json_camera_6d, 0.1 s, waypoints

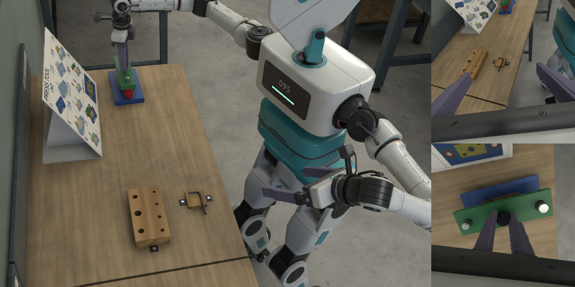R -344 -296 1933, -6 73 68, 11 -67 73, 23. L 177 92 1247, -56 -3 83, 79 -32 53, 128. Base. Camera 1220, 6 -73 -68
{"right": {"position": [-0.344, -0.296, 1.933], "rotation": [-0.992, -0.123, 0.038, 0.111, -0.671, 0.733], "gripper": 0.023}, "left": {"position": [0.177, 0.092, 1.247], "rotation": [-0.245, -0.948, -0.203, 0.789, -0.316, 0.526], "gripper": 0.128}, "base": [0.000, 0.000, 0.000]}

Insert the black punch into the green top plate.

{"right": {"position": [-0.344, -0.290, 1.938], "rotation": [-0.992, -0.121, 0.040, 0.111, -0.670, 0.734], "gripper": 0.000}, "left": {"position": [0.177, 0.092, 1.247], "rotation": [-0.245, -0.948, -0.203, 0.789, -0.316, 0.526], "gripper": 0.128}, "base": [0.000, 0.000, 0.000]}
